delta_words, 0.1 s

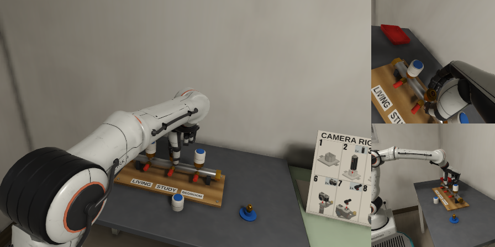R -2 496 730, 0 100 -1, -11 1 99, 39, tips 21 36 177, 34 96 178, 9 96 178, -14 59 85, -31 57 77. Base. Camera 595, 3 44 90, 100 -8 0

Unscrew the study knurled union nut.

R left 1 up 2 tipaway 1 cw 14 tipright 1 close 1t501501500i500500500m500500500r500499507l501499506 B500500500
